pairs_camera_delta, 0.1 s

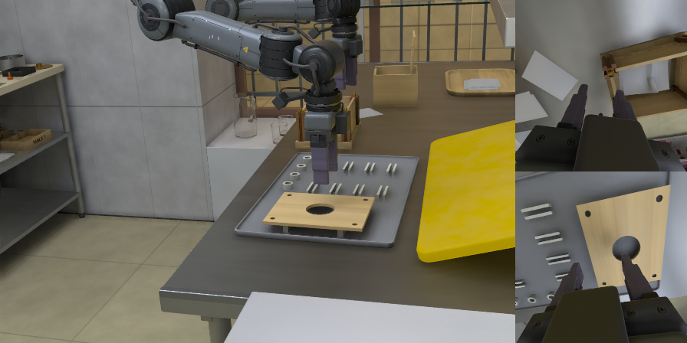R 129 -1 1254, 7 94 34, -32 34 -88, 62. L 235 -237 1769, 7 94 34, -65 30 -69, 42. Base. Camera 523, -7 -94 -34

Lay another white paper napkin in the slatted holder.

R: position x=+0 y=+0 z=+1 | L: position x=+19 y=-14 z=+48 rotation rx=+1.1 ry=+11.7 rz=+4.3 | base forward=+0 left=+0 turn_left=+0.0
